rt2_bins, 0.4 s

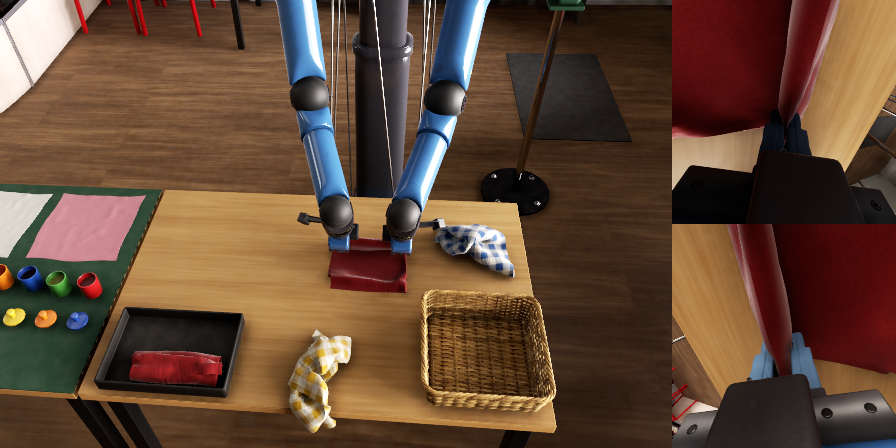R 440 -74 27, -40 0 -92, 92 1 -40, 18. L 439 77 30, -41 0 -91, -91 -1 41, 7. Base. Camera 1458 51 1156, -69 -9 -72, -10 99 -3

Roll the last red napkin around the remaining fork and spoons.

0 130 128 132 128 127 128 140 129 128 132 127 127 128 161 128 128 128
